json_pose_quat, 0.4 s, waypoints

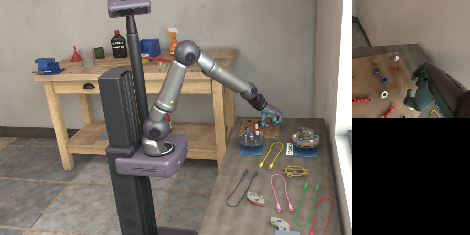R 515 279 22, 1 0 -100, 85 52 1, 14, tips 18 27 106, 18 67 108, 6 43 74, -10 40 66, -21 39 59. Base. Camera 662 -1427 829, -31 87 -39, 95 29 -10
{"arm": {"position": [0.515, 0.279, 0.022], "rotation": [0.003, 0.488, 0.873, 0.005], "gripper": 0.014, "thumb": [0.018, 0.027, 0.106], "index": [0.018, 0.067, 0.108], "middle": [0.006, 0.043, 0.074], "ring": [-0.010, 0.040, 0.066], "little": [-0.021, 0.039, 0.059]}, "base": [0.000, 0.000, 0.000]}

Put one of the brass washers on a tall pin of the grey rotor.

{"arm": {"position": [0.515, 0.279, 0.001], "gripper": 0.006, "thumb": [0.018, 0.032, 0.106], "index": [0.018, 0.062, 0.108], "middle": [0.006, 0.044, 0.073]}}
